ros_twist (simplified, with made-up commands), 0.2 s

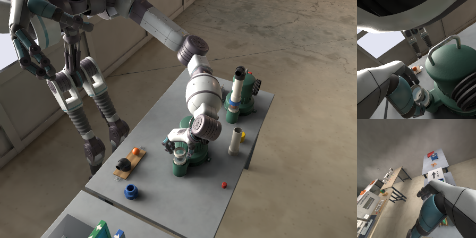R 619 -372 784, 79 34 -51, 22 -93 -28, 119, tips 21 -14 152, 30 130 154, 6 130 155. L 673 -29 144, 1 0 -100, 97 23 1, 59, tips 22 -18 153, 34 -98 155, 9 -98 154. Base. Camera 1171 -657 1125, -45 55 -70, 77 64 1

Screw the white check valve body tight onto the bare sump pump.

right_twist: {linear: {x: 0.000, y: 0.000, z: 0.000}, angular: {x: 0.00, y: 0.00, z: 0.00}}
right_gripper: {position: 0.119}
right_thumb: {thumb_x: 0.000, thumb_y: 0.000, thumb_z: 0.000}
right_index: {index_x: 0.000, index_y: 0.000, index_z: 0.000}
right_middle: {middle_x: 0.000, middle_y: 0.000, middle_z: 0.000}
left_twist: {linear: {x: -0.002, y: 0.000, z: -0.001}, angular: {x: -0.02, y: 0.04, z: 2.09}}
left_gripper: {position: 0.058}
left_thumb: {thumb_x: 0.000, thumb_y: 0.000, thumb_z: 0.000}
left_index: {index_x: 0.000, index_y: 0.000, index_z: 0.000}
left_middle: {middle_x: 0.000, middle_y: 0.000, middle_z: 0.000}
cmd_vel: {linear: {x: 0.000, y: 0.000}, angular: {z: 0.00}}
